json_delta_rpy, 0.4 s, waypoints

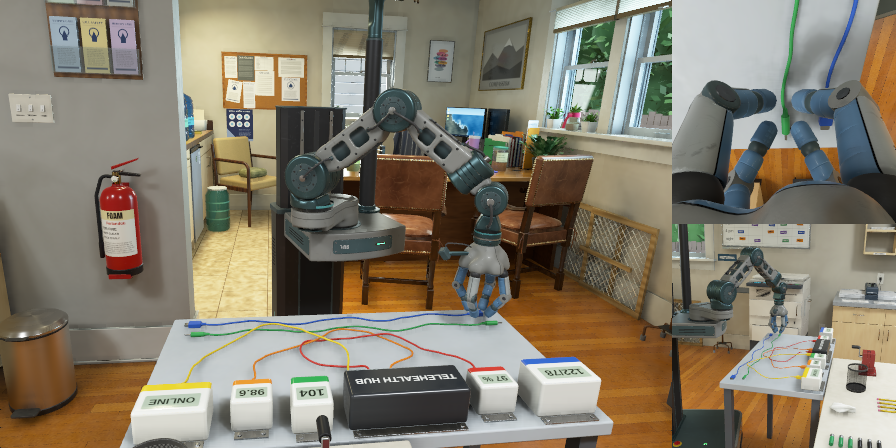R 477 202 49, 0 0 -100, -48 88 0, 28, tips 0 -24 158, 24 0 158, 0 24 158, -24 0 158. Base. Camera 1267 -503 509, -89 38 -26, 38 92 3

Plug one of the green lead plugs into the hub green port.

{"arm": {"position": {"x": -0.4, "y": 0.7, "z": -3.4}, "rotation": {"roll": 0.0, "pitch": 0.4, "yaw": 0.7}, "thumb": {"thumb_x": 0.0, "thumb_y": 0.7, "thumb_z": 0.3}, "index": {"index_x": -0.6, "index_y": 0.0, "index_z": 0.3}, "middle": {"middle_x": 0.0, "middle_y": -0.4, "middle_z": 0.3}, "ring": {"ring_x": 0.1, "ring_y": 0.0, "ring_z": 0.0}}, "base": {"forward": 0.1, "left": 0.0, "turn_left": 0.0}}
